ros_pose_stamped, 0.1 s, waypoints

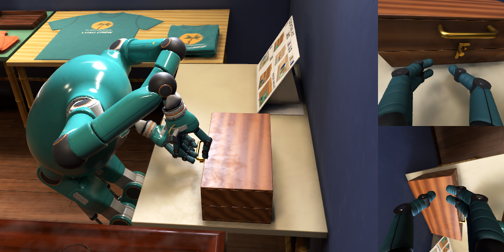R 493 -437 1055, 34 1 -94, -93 16 -34, 20, tips 0 -19 145, 12 18 146, -12 18 147. L 427 -192 873, 88 -11 -47, -12 -99 1, 29, tips 0 24 146, 12 -22 147, -12 -23 147. Base. Camera 640 -1384 1825, -14 81 -57, 99 13 -6
right_pose: {position: {x: 0.4925, y: -0.4365, z: 1.0546}, orientation: {x: -0.637, y: 0.751, z: -0.110, w: 0.135}}
right_gripper: {position: 0.0199}
right_thumb: {thumb_x: 0.0000, thumb_y: -0.0192, thumb_z: 0.1455}
right_index: {index_x: 0.0115, index_y: 0.0180, index_z: 0.1464}
right_middle: {middle_x: -0.0115, middle_y: 0.0176, middle_z: 0.1470}
left_pose: {position: {x: 0.4273, y: -0.1921, z: 0.8726}, orientation: {x: 0.856, y: -0.050, z: 0.514, w: 0.033}}
left_gripper: {position: 0.0294}
left_thumb: {thumb_x: 0.0000, thumb_y: 0.0238, thumb_z: 0.1457}
left_index: {index_x: 0.0115, index_y: -0.0225, index_z: 0.1469}
left_middle: {middle_x: -0.0115, middle_y: -0.0228, middle_z: 0.1467}
base: {forward: 0.0000, left: 0.0000, turn_left: 0.000}

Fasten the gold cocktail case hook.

right_pose: {position: {x: 0.4924, y: -0.4362, z: 1.0545}, orientation: {x: -0.635, y: 0.752, z: -0.114, w: 0.133}}
right_gripper: {position: 0.0203}
right_thumb: {thumb_x: 0.0000, thumb_y: -0.0199, thumb_z: 0.1452}
right_index: {index_x: 0.0115, index_y: 0.0176, index_z: 0.1464}
right_middle: {middle_x: -0.0115, middle_y: 0.0177, middle_z: 0.1470}
left_pose: {position: {x: 0.4239, y: -0.1585, z: 0.8870}, orientation: {x: 0.869, y: -0.017, z: 0.493, w: 0.034}}
left_thumb: {thumb_x: 0.0000, thumb_y: 0.0235, thumb_z: 0.1457}
left_index: {index_x: 0.0115, index_y: -0.0225, index_z: 0.1468}
left_middle: {middle_x: -0.0115, middle_y: -0.0232, middle_z: 0.1469}
base: {forward: -0.0006, left: -0.0002, turn_left: 0.000}
